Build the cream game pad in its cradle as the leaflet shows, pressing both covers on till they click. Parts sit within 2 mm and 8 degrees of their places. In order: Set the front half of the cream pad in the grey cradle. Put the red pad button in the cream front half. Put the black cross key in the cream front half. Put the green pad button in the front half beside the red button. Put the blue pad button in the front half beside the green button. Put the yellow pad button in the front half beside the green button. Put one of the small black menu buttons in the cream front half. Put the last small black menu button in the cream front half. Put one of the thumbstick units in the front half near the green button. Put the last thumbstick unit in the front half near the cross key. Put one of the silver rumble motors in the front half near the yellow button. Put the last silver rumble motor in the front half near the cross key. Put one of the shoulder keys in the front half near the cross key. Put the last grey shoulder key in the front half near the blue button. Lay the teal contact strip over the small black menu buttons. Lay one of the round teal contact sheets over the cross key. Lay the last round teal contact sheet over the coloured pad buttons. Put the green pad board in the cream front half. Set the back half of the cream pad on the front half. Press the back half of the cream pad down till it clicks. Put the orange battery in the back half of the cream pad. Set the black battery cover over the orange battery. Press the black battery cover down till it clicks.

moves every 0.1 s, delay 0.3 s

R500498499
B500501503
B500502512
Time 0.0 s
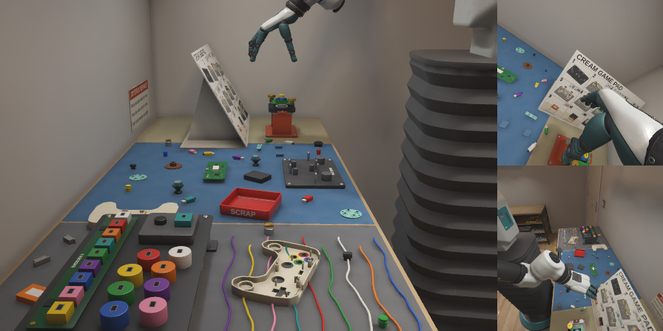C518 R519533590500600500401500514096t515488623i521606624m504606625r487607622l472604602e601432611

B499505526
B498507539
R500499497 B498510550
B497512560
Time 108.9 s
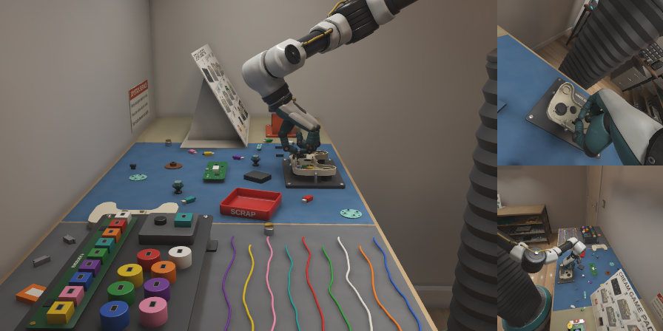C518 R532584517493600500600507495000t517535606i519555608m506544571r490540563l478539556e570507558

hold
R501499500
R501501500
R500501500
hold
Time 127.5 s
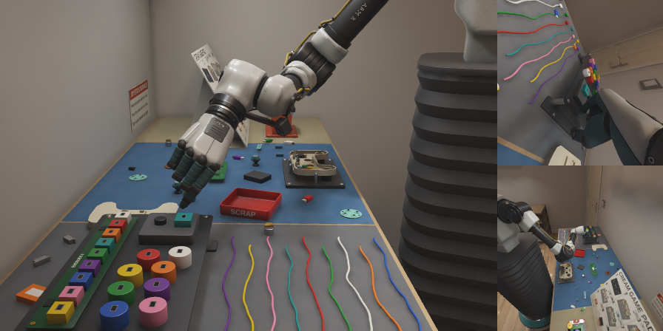C518 R476575429449586498497495400012t515527624i515565625m507544575r490540566l479539560e537533525

Re481501508
Re481499508
Re481496508
Re482493507
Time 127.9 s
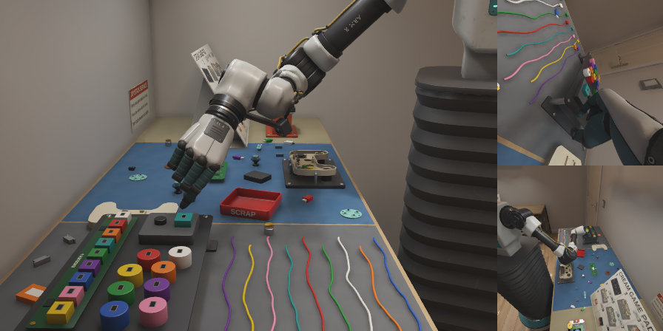C518 R476575429449586498497495400012t515527624i515565625m507544575r490540566l479539560e531536528

R501499500e483491506
Re485490505
Re488491504
hold
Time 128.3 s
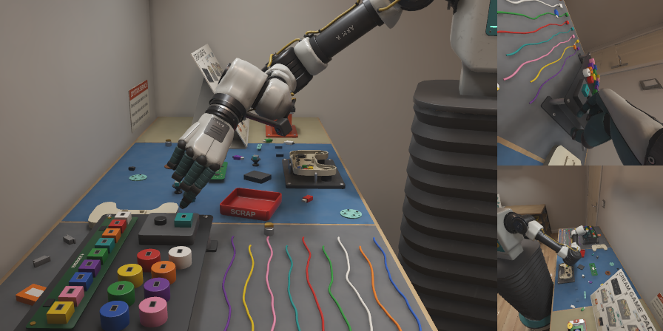C518 R476575429450586498497495400012t515527624i515565625m507544575r490540566l479539560e525536531

hold
hold
R495500510501509500500
R489501521502518499500
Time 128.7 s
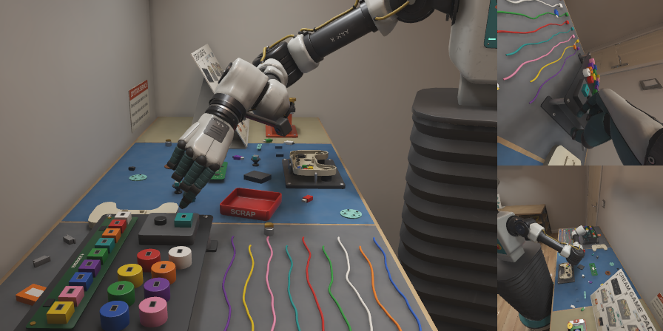C518 R476575429449586498497495400012t515527624i515565625m507544575r490540566l479539560e520533532

R484501529504527499500
R483501530505532499500
R484501528505535500500
R485501526506536500500
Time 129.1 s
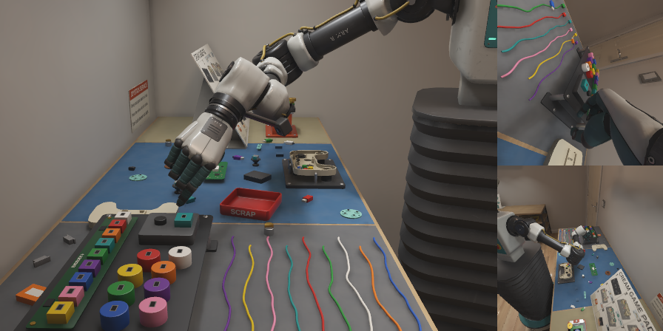C518 R474575433450587504486496401012t515527624i515565625m507544575r490540566l479539560e519531533

R485501524507536501500
R486501523507536501500
R487501523507536502500
R486501523507535502500
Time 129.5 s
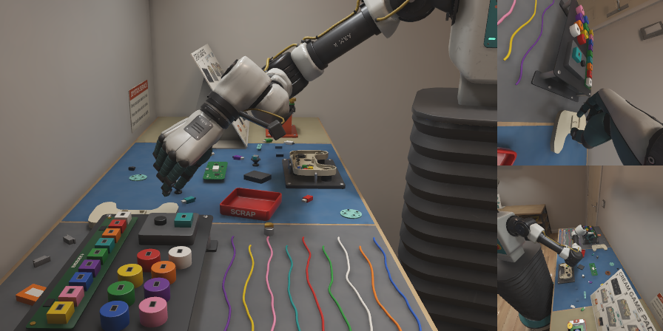C518 R468576445459586529445502416012t515527624i515565625m507544575r490540566l479539560e524541528

R486501524508535502500
R486501524508535503500
R485501526509535504500
R483502528509535504500
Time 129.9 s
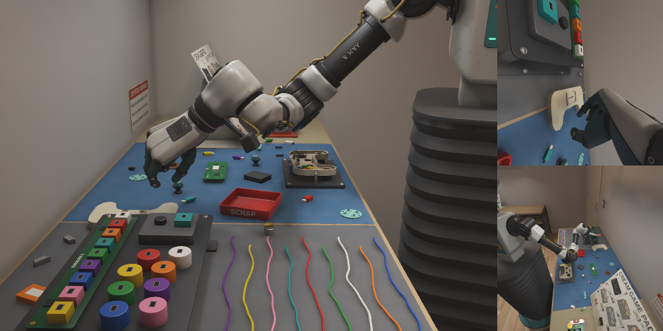C518 R463576455477582552413507451012t515527624i515565625m507544575r490540566l479539560e530553511

R481501533509535505500
R479502539508533505500
R476501546506522504500
R474501552503511502500
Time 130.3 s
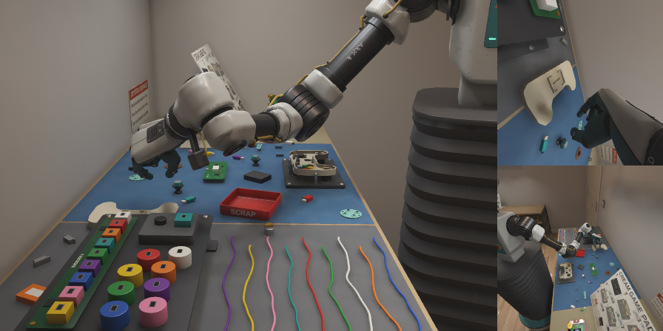C518 R457577466502576565400506496012t515527624i515565625m507544575r490540566l479539560e530553496

R473501557
R473501557
R474501556
R474501554
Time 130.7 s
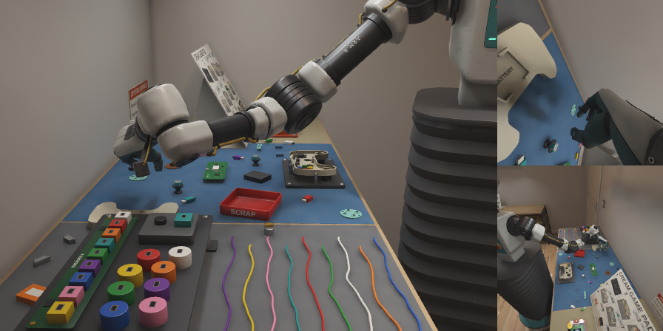C518 R450578480520571568404500528012t515527624i515565625m507544575r490540566l479539560e525547494

R475503551
R477506548
R482511538
R488515528
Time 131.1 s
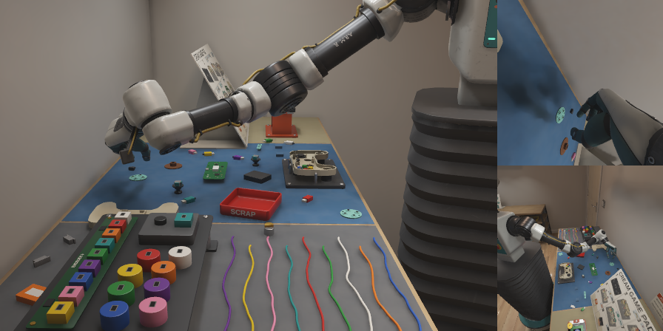C518 R439579502521571567404500529012t515527624i515565625m507544575r490540566l479539560e519541509

R495514514
R499510505
R501504500
R502501500
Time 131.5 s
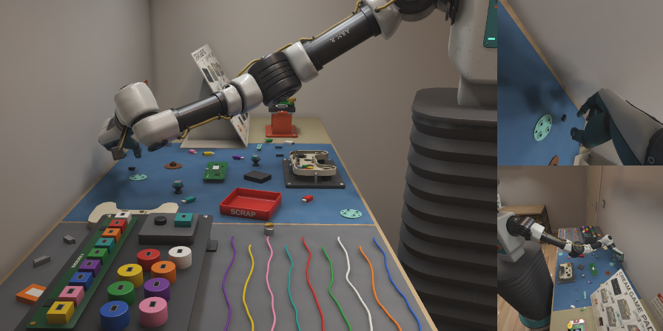C518 R430584520521571567404500530012t515527624i515565625m507544575r490540566l479539560e517537512

hold
hold
hold
hold
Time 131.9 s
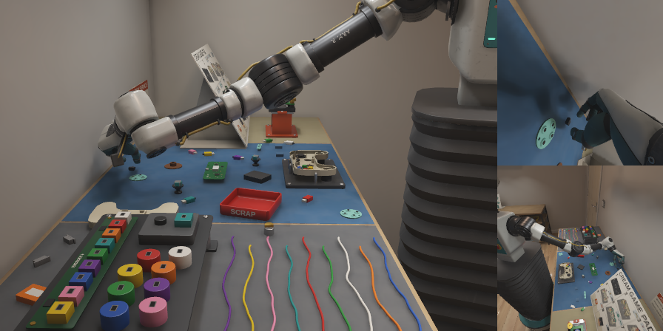C518 R429587522521571567404500529012t515527624i515565625m507544575r490540566l479539560e518538510

hold
R503498500
R504497500
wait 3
R503501503
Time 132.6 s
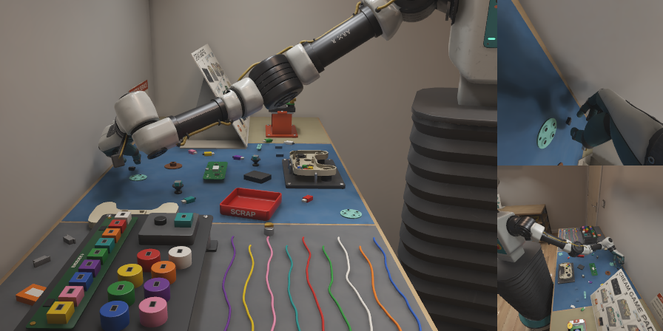C518 R429587522521571568404500529012t515527624i515565625m507544575r490540566l479539560e518538510

R503505505501501500500
R503507505
R503506502
R502504501
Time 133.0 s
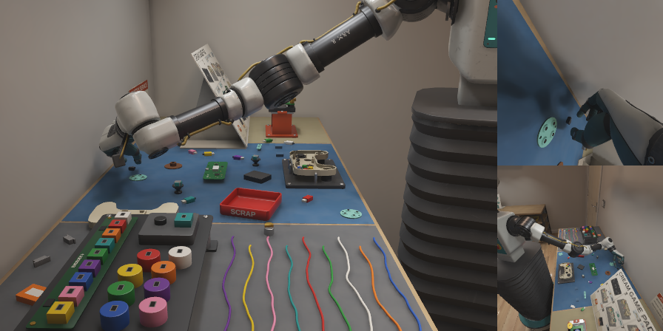C518 R429587522521571567404500529012t515527624i515565625m507544575r490540566l479539560e518538511

R502503500
R502502500
hold
hold
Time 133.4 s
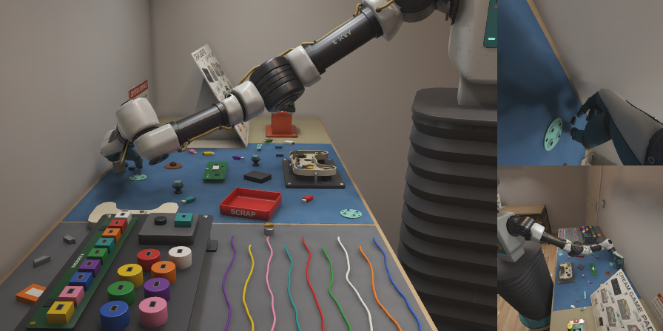C518 R429591523521570568405500530012t515527624i515565625m507544575r490540566l479539560e518539508

hold
Rt500505500i500496500
hold
Rt500505500i500496500
Rt501505500i501495500
Ri501495500
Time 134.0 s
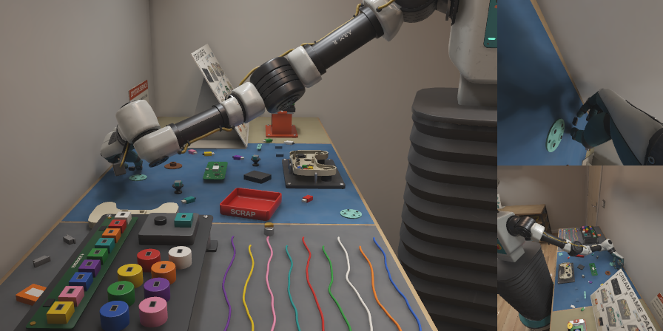C518 R429592523521570568405500530011t515528624i515565625m507544575r490540566l479539560e518540507

Rt501504500i501494500
Rt500501499i500497499
Rt500503499i501495498m500500498r500500499l500500499
Rm500500497r500500498l500500498
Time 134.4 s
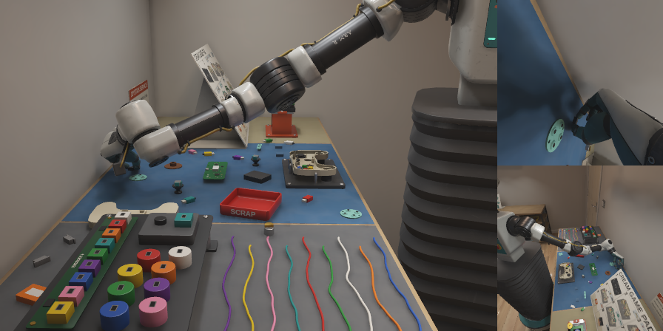C518 R429592523521570568405500530004t515534624i515561626m507544575r490540566l479539560e518540507

Rt500505499i501495499m500500497r500500497l500500497
Rm500500497
hold
hold
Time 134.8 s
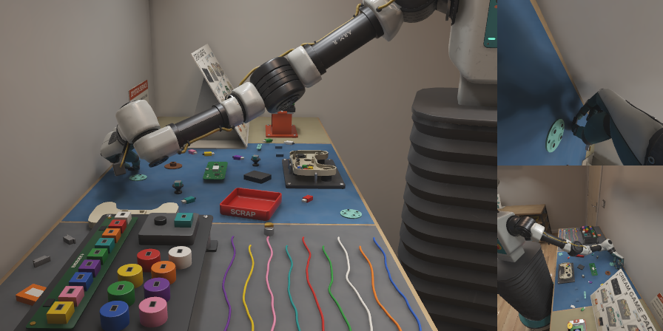C518 R429592523521570568405500530003t515534624i516560626m507544574r490540565l479539559e518540507

R503497500t501504499r500501499
R503496500
R502495501
R502494501
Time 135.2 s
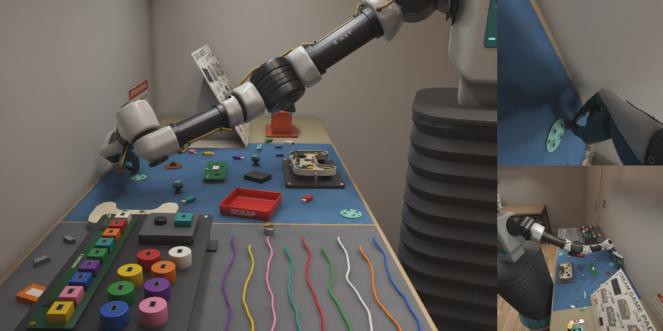C518 R429592523521570568405500530002t515535624i516560626m507544570r490540563l479539557e518540507

R502493501
R503489499
R503481498
R504474490m500500499
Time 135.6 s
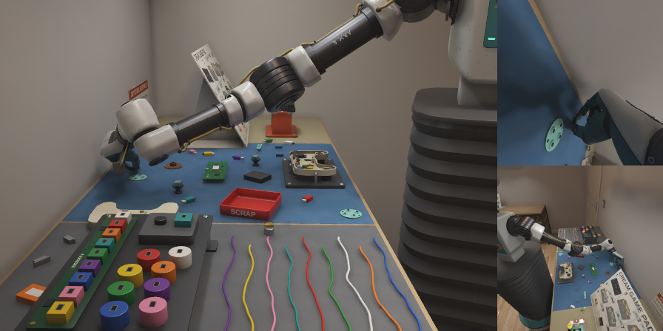C518 R429591523521570568405500530002t515535624i516560626m507544570r490541562l479539557e518539508

R507469477
R510473462t500501501i500498501m500500504r500499504l500500503
R512480451
R513491446t499502501i500496501
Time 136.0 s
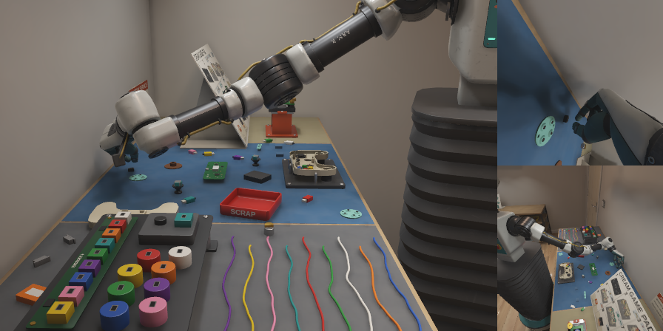C518 R429587522521570568405500530000t515538623i516556625m507544570r490541562l479539556e518538512

R513496446t499504500i500496499
R512498454t500503499i501496498
R508498472t501505499i501495499m500500498r500501498l500500499
Rt500504499i500499500
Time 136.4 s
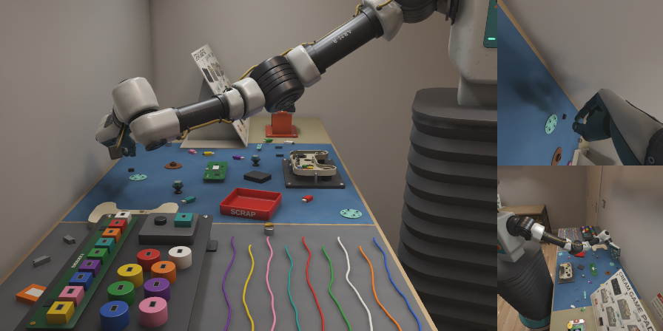C518 R433578505521570568405500530000t515539624i516554626m507544574r490540566l478539559e518539502

Rt500506499i500498500m500500499r500500499
Rt500506499i500495499m500500499r500500499l501500499
R501498505t501505499i501496499
R500497515498502501500t501499499i500501500m499500500r499500500
